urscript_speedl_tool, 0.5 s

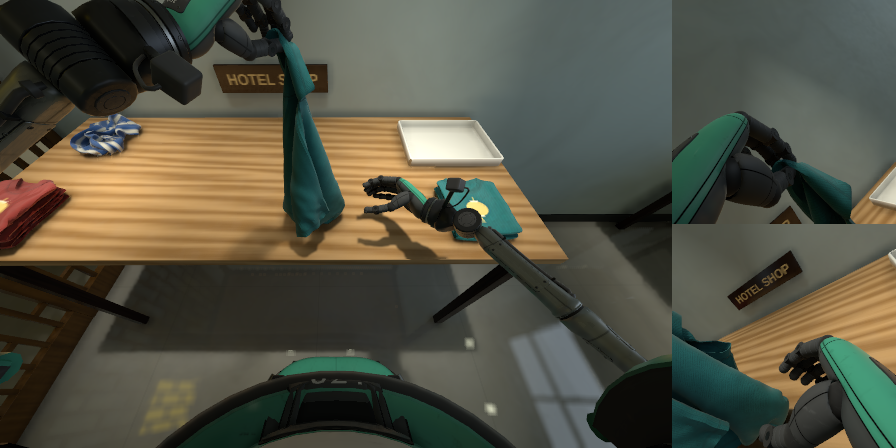R 82 407 386, -95 31 5, 5 -2 100, 61, tips 15 9 125, 21 85 125, 4 85 125, -13 85 121, -27 88 109. L -82 100 393, 47 58 66, -34 81 -48, 0, tips 17 -46 121, 23 -60 125, 5 -56 124, -13 -53 122, -27 -55 109. Base. Head 0 48. Camera 1323, 0 80 60, 100 0 0

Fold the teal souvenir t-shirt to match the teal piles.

speedl(in_tool([0.032, -0.036, 0.062, 0.38, 0.02, -0.12]), a=5) # right
rq_move(127) # right
set_thumb([0.001, 0.014, -0.001]) # right
set_index([0.000, -0.012, -0.001]) # right
set_middle([0.000, -0.009, 0.000]) # right
set_ring([0.000, -0.009, 0.000]) # right
set_little([0.000, -0.013, 0.000]) # right
speedl(in_tool([0.000, 0.000, 0.000, 0.00, 0.00, 0.00]), a=5) # left
rq_move(255) # left
set_thumb([0.000, 0.000, 0.000]) # left
set_index([0.000, 0.000, 0.000]) # left
set_middle([0.000, 0.000, 0.000]) # left
set_ring([0.000, 0.000, 0.000]) # left
set_little([0.000, 0.000, 0.000]) # left
set_base([0.000, 0.000, 0.000])
set_head([0.00, 0.00])
